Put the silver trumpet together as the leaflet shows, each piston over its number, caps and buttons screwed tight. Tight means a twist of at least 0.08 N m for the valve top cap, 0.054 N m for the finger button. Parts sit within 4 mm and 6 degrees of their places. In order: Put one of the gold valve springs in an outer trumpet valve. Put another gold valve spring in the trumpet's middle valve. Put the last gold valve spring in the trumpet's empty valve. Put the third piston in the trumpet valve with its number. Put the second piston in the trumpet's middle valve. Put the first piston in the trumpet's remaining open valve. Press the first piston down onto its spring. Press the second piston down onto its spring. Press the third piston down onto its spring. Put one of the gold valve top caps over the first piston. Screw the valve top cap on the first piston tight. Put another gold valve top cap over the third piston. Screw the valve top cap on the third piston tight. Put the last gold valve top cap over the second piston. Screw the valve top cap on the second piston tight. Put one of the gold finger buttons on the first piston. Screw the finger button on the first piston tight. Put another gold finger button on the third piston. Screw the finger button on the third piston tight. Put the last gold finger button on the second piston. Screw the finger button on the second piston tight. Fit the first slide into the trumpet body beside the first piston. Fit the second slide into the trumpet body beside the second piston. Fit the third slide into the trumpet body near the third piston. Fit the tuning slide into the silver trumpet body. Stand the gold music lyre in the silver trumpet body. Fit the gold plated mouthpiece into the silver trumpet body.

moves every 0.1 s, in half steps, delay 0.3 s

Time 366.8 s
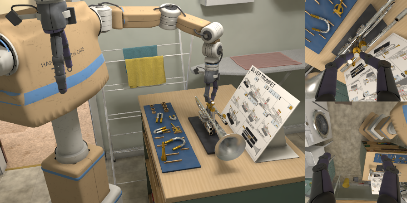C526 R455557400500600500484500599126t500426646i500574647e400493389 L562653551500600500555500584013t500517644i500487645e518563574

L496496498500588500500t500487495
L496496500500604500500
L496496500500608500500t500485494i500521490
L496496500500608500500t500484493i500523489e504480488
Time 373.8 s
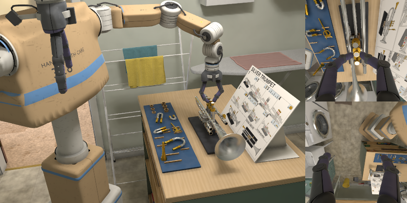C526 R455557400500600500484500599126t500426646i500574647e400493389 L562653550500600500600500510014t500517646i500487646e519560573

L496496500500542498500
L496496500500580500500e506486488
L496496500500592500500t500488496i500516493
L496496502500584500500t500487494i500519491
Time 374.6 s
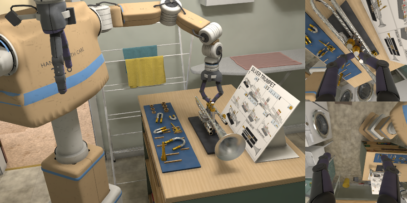C526 R454557399500600500484500599126t500426646i500574647e400493389 L562653550500600500582500442007t500513645i500489645e519557572

Lt500496499i500506498
Lt500501500i500499500
Lt500503500i500497500
hold
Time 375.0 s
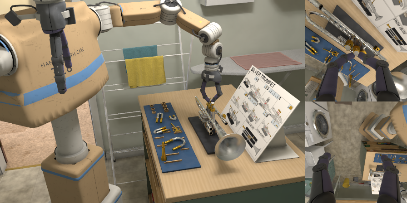C526 R454557399500600500484500599126t500426646i500574647e400493389 L562653550500600500576500435007t500513645i500490645e519556572

L498498500
hold
Lt500498500i500504499
Lt500490496i500516493
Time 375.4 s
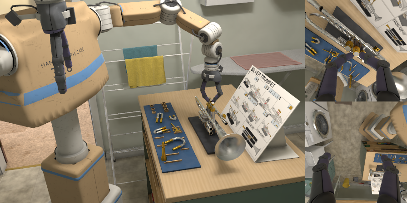C526 R455557400500600500484500599126t500426646i500574647e400493389 L562653551500600500576500435014t500516645i500486646e519556572

Lt500489496i500517493
Lt500491496i500514494
L496496500500498500500t500490497
L496496500500492500500
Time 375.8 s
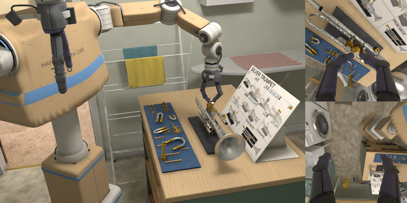C526 R455557400500600500484500599126t500426646i500574647e400493389 L562654550500600500576500435010t500515645i500488645e519556572

L496498500500486500500
L496498500500486500500
L496498500500490500500t500492496i500512495
Lt500494497i500509497
L498498500502498500500
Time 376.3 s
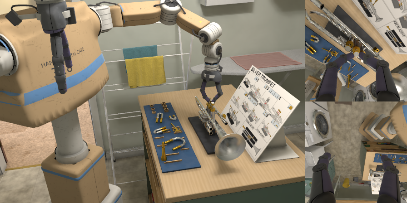C526 R455557400500600500484500599126t500426646i500574647e400493389 L562654550500600500581500441009t500514645i500488645e519557572

Lt500494498
L496498500500500500500
Lt500492497i500512495
Lt500496499i500506498
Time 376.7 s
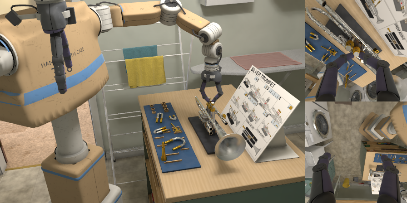C526 R454557400500600500484500599126t500426646i500574647e400493389 L562654550500600500583500444010t500514645i500488645e519557572

Lt500500499i500499500
Lt500502500i500498500
Lt500503500i500497500
hold
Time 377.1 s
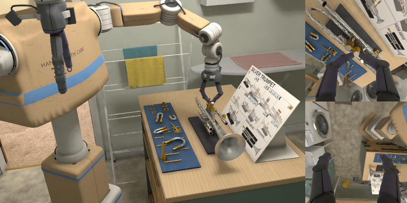C526 R455557400500600500484500599126t500426646i500574647e400493389 L562654550500600500583500444013t500516645i500486645e519557572

hold
L496484498t500512501i500487501
L496466498t500512501i500486501
L476462500502510498500t500510501i500488501
L442474503502524494500
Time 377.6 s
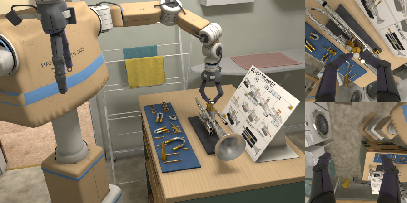C526 R455557400500600500484500599126t500426646i500574647e400493389 L562654551500600500583500444018t500518645i500484645e519557572

L410498507502534492500t500502500i500497500
L392522508504536492500
L384540508504534492500
L386548506504532494500
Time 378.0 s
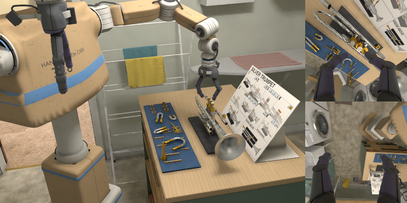C526 R455557400500600500484500599126t500426646i500574647e400493389 L552649551504600501573498432043t500530646i500471647e514553584

L388552506504530494500
L388556506504528494500
L390560508504530494500e484550512
L398562508506530494500e490556508
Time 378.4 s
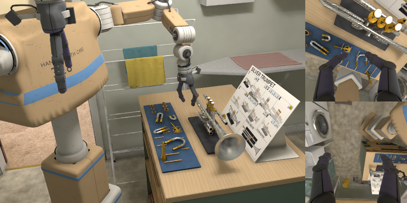C526 R454557400500600500484500599126t500426646i500574647e400493389 L531658553510599503557497418045t500531646i500470646e509558593

L408562508506528494500e490558504
L428556505504526494500e490550498
L452546505504520496500e492540496
L476532502504514498500
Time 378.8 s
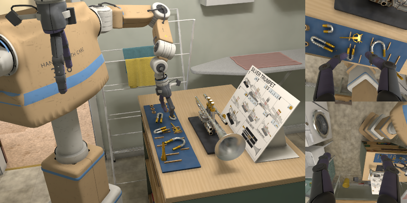C526 R454557400500600500484500599126t500426646i500574647e400493389 L508671555515599504537498407045t500531646i500470646e506570595

L490518502502510498500
L496508500
L496502500
hold
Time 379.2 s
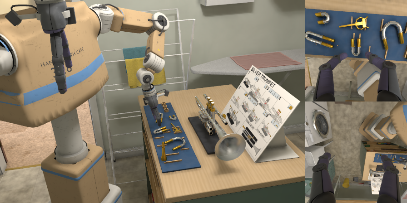C526 R455557400500600500484500599126t500426646i500574647e400493389 L500681556519598505523500403045t500531646i500470646e505576594

hold
hold
hold
hold
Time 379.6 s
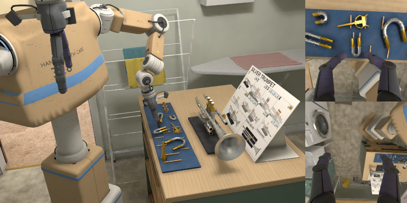C526 R455557400500600500484500599126t500426646i500574647e400493389 L500682556519598504523500403045t500531646i500470646e505577594

hold
L498498500
L500498500
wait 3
L500512502
L502528502500500498500
L502532500e492524498
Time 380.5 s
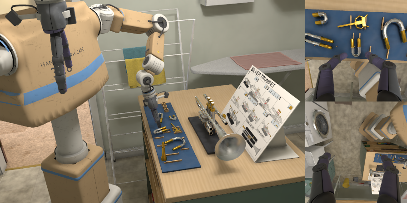C526 R455557400500600500484500599126t500426646i500574647e400493389 L500682556519598504523500403045t500531646i500470646e505577594

L502532500500502498500e492524498
L500528502e496518496
L500524500
L500516500
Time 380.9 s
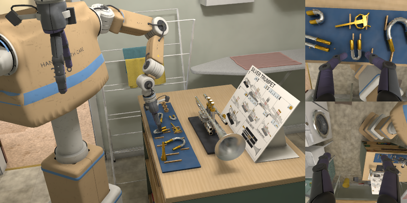C526 R455557400500600500484500599126t500426646i500574647e400493389 L501690556520598505522500402045t500531646i500470646e503581593

L498510500
hold
hold
hold
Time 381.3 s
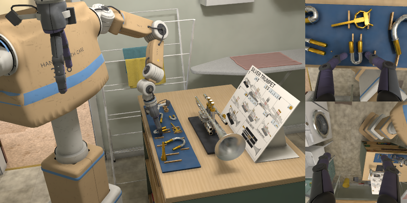C526 R455557400500600500484500599126t500426646i500574647e400493389 L502693556520598505522500402045t500531646i500470646e503583592

Lt500495500i500504500
hold
Lt500495500i500504500
Lt500495500i500504500
Lt500495500i500504500
Lt500495500i500504500
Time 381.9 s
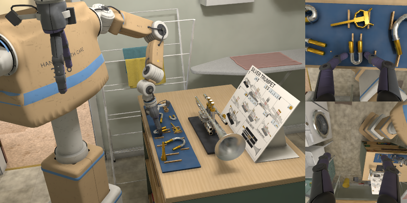C526 R455557400500600500484500599126t500426646i500574647e400493389 L502693556520598504522500402037t500526646i500473646e503584592

Lt500499500i500500501
Lt500496499i500505499
Lt500493497i500511496
Lt500490496i500515495
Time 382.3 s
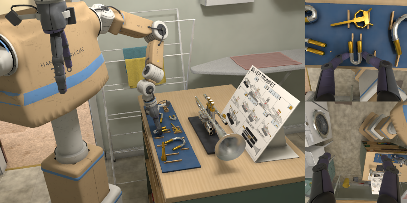C526 R455557400500600500484500599126t500426646i500574647e400493389 L502693556520598504522500402031t500523646i500475647e503583592

Lt500491497
Lt500492498i500512497
Lt500495499i500507498
Lt500496499i500506499
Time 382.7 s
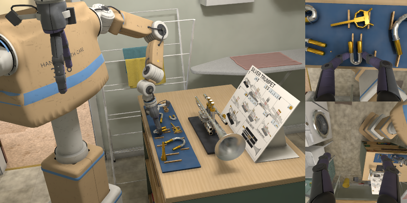C526 R455557400500600500484500599126t500426646i500574647e400493389 L502693556520598504522500402029t500522646i500477646e503584592

hold
L498496500
L498490500
L498480500
L498466500498496500500
L498460500492490502500
